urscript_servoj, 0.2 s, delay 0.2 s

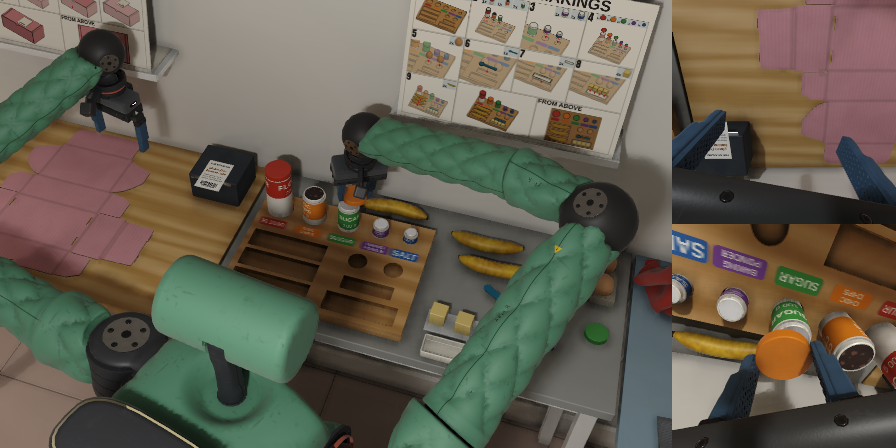R joints 120 15 -109 105 107 -63 41, 687 165 136, 16 17 -97, -69 72 2, 51. L joints 83 95 -53 118 105 -115 27, 480 617 243, 0 0 -100, 0 100 0, 110. Torso joints 461. Camera -393 -442 1359, 58 35 -73, 52 -85 1
servoj([2.0873, 0.2638, -1.8940, 1.8244, 1.8745, -1.1032, 0.7099]) # right
rq_move(136) # right
servoj([1.4425, 1.6517, -0.9270, 2.0631, 1.8332, -2.0144, 0.4734]) # left
rq_move(0) # left
set_torso([0.461])

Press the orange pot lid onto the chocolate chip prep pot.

servoj([2.0793, 0.1114, -1.8739, 1.7290, 1.8992, -1.1261, 0.7626]) # right
rq_move(159) # right
servoj([1.4434, 1.6499, -0.9258, 2.0646, 1.8340, -2.0160, 0.4767]) # left
